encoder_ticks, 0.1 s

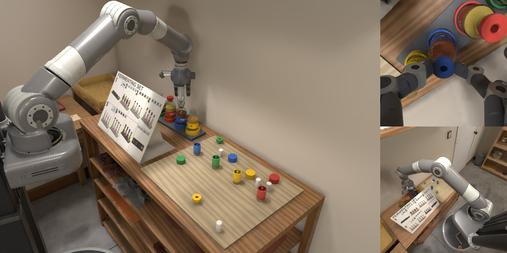R joints -20 54 13 68 -29 68 -48, 674 332 154, 1 4 -100, 45 89 4, 25, tips 0 -25 175, 30 94 177, 0 23 177, -30 95 176. Torso joints 810. Base. Camera 140 -897 796, 37 78 -50, 91 -42 1
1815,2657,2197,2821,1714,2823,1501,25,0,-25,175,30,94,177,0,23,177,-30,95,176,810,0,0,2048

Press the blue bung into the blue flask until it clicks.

1815,2665,2197,2820,1715,2816,1503,10,0,3,162,30,94,177,0,-20,155,-30,95,176,809,0,0,2048
